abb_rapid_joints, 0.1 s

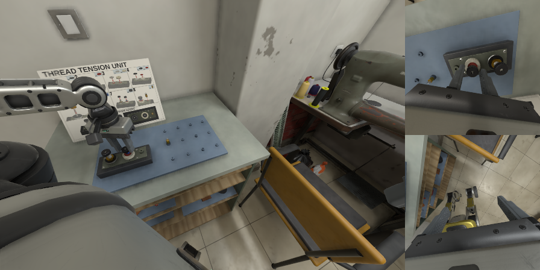R joints 131 57 -96 129 -54 98 -106, 282 -192 295, 0 0 -100, 0 -100 0, 110. L joints 67 111 -81 131 88 -76 -132, 237 426 93, 0 0 -100, -46 89 0, 35. Torso joints 433. Base. Head 30 45. Camera 111 41 459, 61 35 -71, 50 -87 0
T_ROB_R: MoveAbsJ [130.9,56.6,-95.8,129.1,-54.5,97.8,-106.2], vmax, fine, tool0;
T_ROB_R: g_MoveTo 110.0;
T_ROB_L: MoveAbsJ [67.3,111.1,-80.7,131.1,88.1,-75.7,-131.9], vmax, fine, tool0;
T_ROB_L: g_MoveTo 35.1;
Set_torso [432.9];
Set_base [0.0,0.0,0.0];
Set_head [29.9,44.9];

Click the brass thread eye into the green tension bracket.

T_ROB_R: MoveAbsJ [131.0,56.6,-95.8,129.1,-54.5,97.9,-106.2], vmax, fine, tool0;
T_ROB_L: MoveAbsJ [68.0,111.6,-78.5,131.3,89.9,-77.9,-131.9], vmax, fine, tool0;
T_ROB_L: g_MoveTo 40.1;
Set_base [0.0,0.1,0.0];
